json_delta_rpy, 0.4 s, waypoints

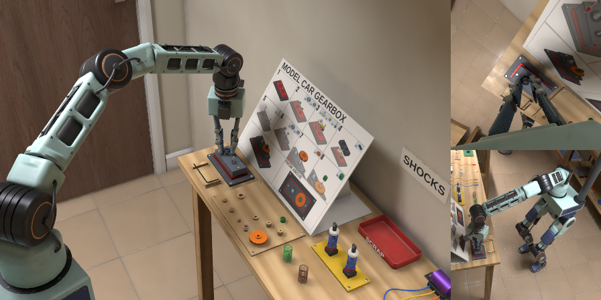R 673 146 57, 0 0 -100, 64 -77 0, 21. Base. Camera -190 -873 1104, 50 60 -62, 76 -65 -1

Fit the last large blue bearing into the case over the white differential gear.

{"arm": {"position": {"x": 0.0, "y": 0.1, "z": 2.8}, "rotation": {"roll": 0.0, "pitch": 0.0, "yaw": 0.9}, "grip": 0.24}, "base": {"forward": -0.1, "left": -0.1, "turn_left": 0.0}}
